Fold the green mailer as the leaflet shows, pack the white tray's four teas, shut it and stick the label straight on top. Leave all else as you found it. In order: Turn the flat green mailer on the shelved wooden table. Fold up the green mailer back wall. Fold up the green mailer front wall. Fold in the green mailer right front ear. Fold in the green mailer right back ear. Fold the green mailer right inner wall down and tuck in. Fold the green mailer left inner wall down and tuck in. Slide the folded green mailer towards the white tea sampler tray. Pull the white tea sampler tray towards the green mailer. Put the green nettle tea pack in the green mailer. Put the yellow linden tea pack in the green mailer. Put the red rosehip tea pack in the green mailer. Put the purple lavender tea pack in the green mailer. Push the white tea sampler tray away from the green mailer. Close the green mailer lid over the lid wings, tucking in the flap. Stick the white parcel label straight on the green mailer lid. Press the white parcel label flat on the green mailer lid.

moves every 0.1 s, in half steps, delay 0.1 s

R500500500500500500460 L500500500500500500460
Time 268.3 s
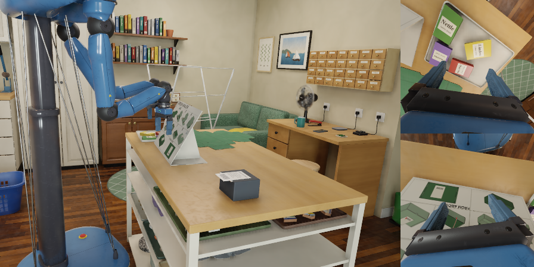C513 R456596641500600500436500577094e398561592 L430597736500600500436500577094e362550694

R504486473502508493460 L489494493501500497460
R512466435503522484460 L472488484504500494460
R516454408504532480500 L459482478508500491460
R518450401505534477460 L454480477508500491460
R524450410504536473460 L457482479508500491460
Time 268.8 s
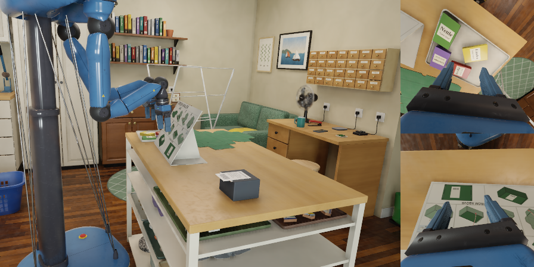C513 R460587623514599503453504588063e388561585 L422594732506600505436500577049e353555689

R537454420503540472460 L459484480508500491472
R545456432505544471472 L460484482506500494500
R549456439504544469500 L460484482506500494500
R550458443504544469500 L462484481506500492500
R549458444506544468500 L459484480508500491500
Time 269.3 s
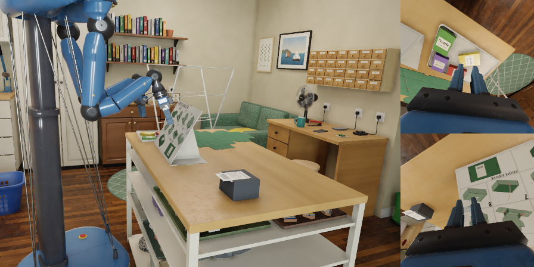C513 R470576606538592498489507599020e382561584 L412590727513599511436500577021e342559682

R548456442506544468500 L457482479508500491500
R548456442505544471500 L459482478506500492500
R535468459503532478500 L472488484504500494500
R517486482501514489500 L490496495
hold
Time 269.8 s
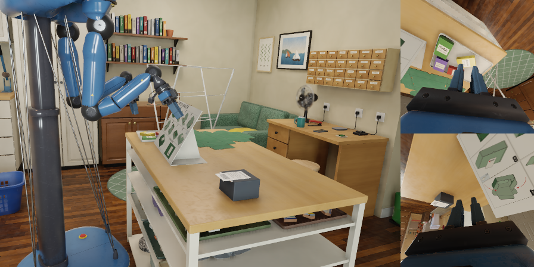C513 R481565592557581485526500597020e383561586 L402585722520596517436500577021e328561674

L501500502
hold
hold
hold
B499499500
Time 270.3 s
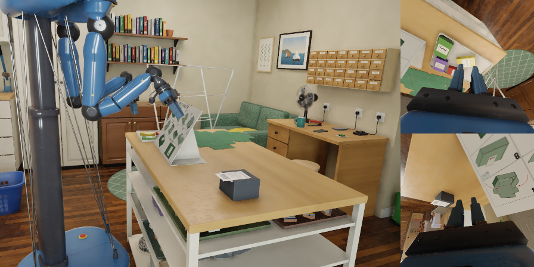C513 R482566592557581485526500597020e383561586 L402586722520597516436500577021e328561674

B498497501
B496494502
B494492503
B493490503
B492488504
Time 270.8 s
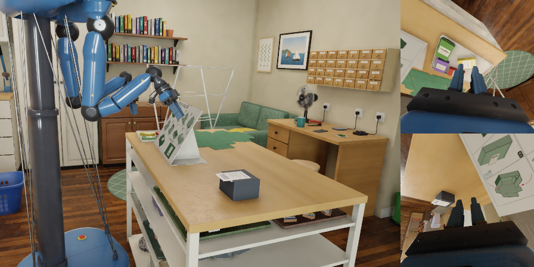C513 R482566589557581485525500597020e383561582 L402586718520597516435500576021e328561669

B490486504
B489484505
B487482506
B486480507
B485478507
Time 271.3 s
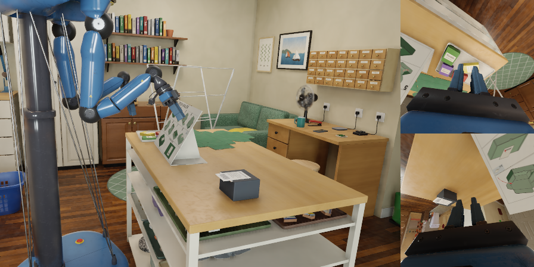C513 R484566582557581486523500597020e385561574 L401586709519597517434500575021e328561660

B484476507
B482474508
B481473509
B479471510
B478469510
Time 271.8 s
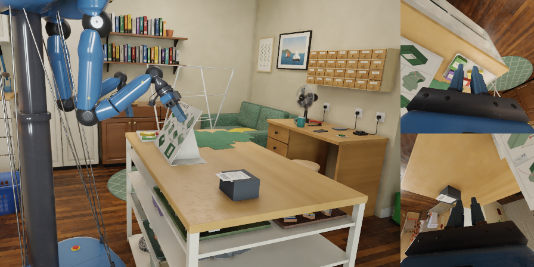C513 R486566569557581488520500598020e388561559 L400586694519597517431500573021e329561643

B478468510
B477467511
B475465511
R500500500 B475463511
B474462512
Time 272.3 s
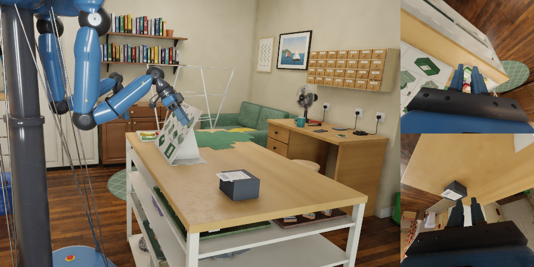C513 R491566551558581491516500599020e393561534 L399586671518597518428500569021e330561615

B473461513
B473461513
B472459513
B471459513
B471458513
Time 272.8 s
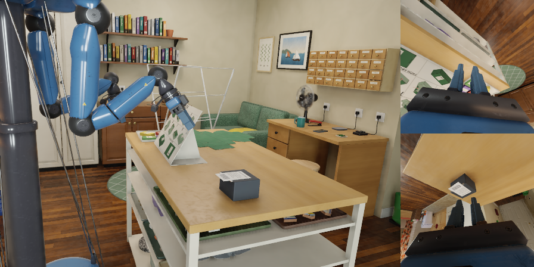C513 R497566531558581494510500599020e400561509 L399586647517597519425500566021e333561588

B471457514
B470456514
B470457514
B470457514
B469456514
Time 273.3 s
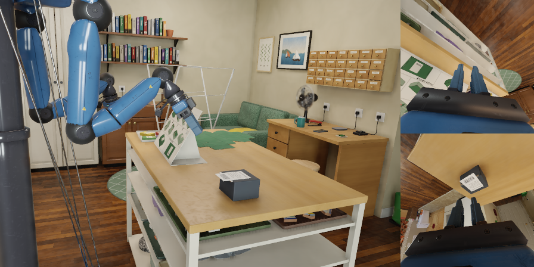C513 R504566512559581497506500600020e407561488 L400585623516597520422500562021e337561564

B469456514
B470456514
B470456514
B470456514
B470457514
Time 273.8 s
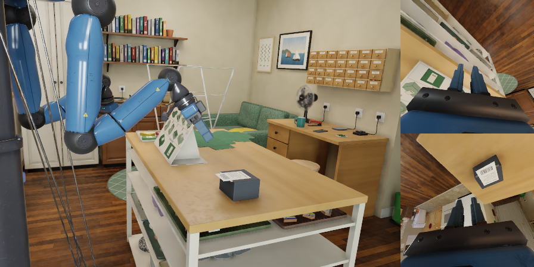C513 R514566489559581500500500600020e420561457 L403586594515597521418500557021e345561528

B470457514
B471458513
B472458513
B472459513
B472461513
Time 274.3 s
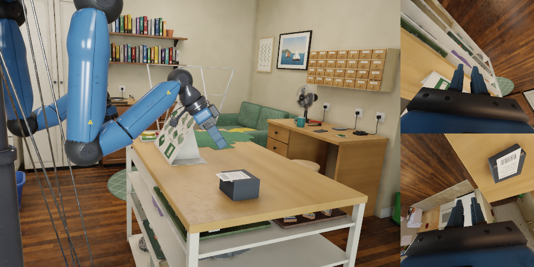C513 R522565472559581503495500600020e429561438 L407585571514597522415500553021e351561505

B473462512
B474462512
B475463512
B476465511
B477466511
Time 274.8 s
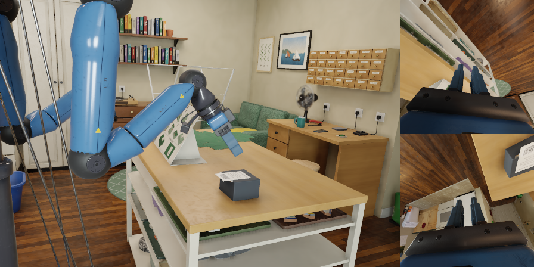C513 R532566453558581506490500599020e442561412 L412585546513597522413500549021e361561475

B477468511
B478469510
B480471509
B481473509
B482475508
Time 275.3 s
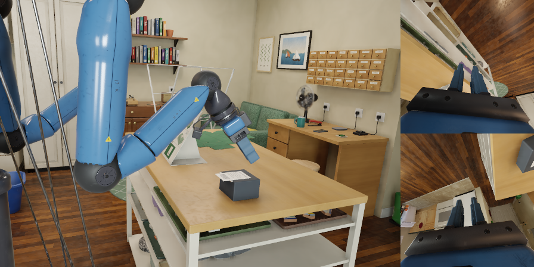C513 R541566440558581508486500599020e452561396 L417585528512597523411500545021e368561455

B483476507
B485477507
B486480507
B487482506
B489484505
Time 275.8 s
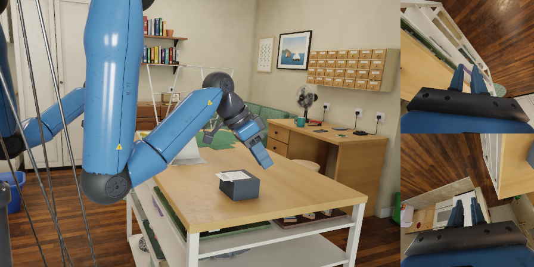C513 R547566431558581510483500599020e459561384 L421585516511597523410500543021e374561441

B490486505
B491488504
B493490503
B495492502
B496494502
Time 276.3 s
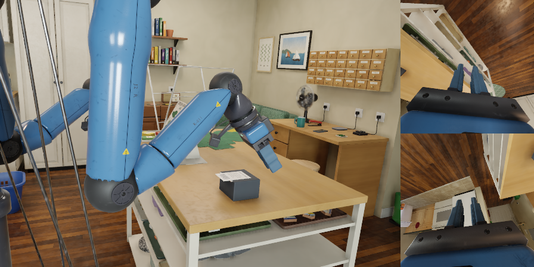C513 R550566426558581511482500598020e463561378 L423585509511597523409500542021e377561434

B498497501
hold
hold
hold
B500498502
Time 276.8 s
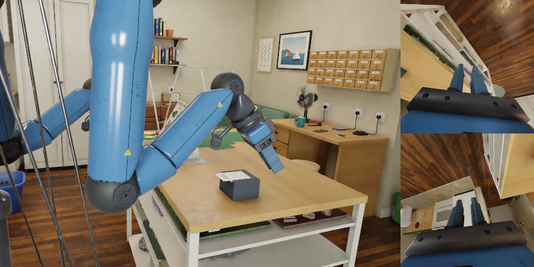C513 R550566426558581511482500598020e464561377 L423586509511597523409500542021e377561433

B499493505
B498488508
B497484511
B497480515
B497476519
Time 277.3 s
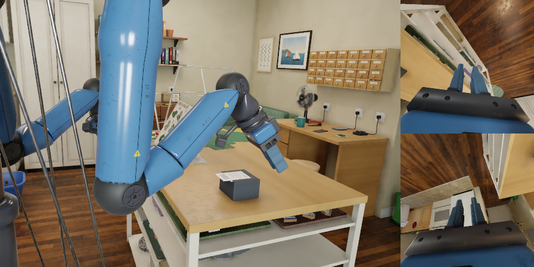C513 R555565427557581513478500598020e470561375 L425586505510597524408500538021e382561428

B496471522
B496468524
B496464527
B495461530
B494457532
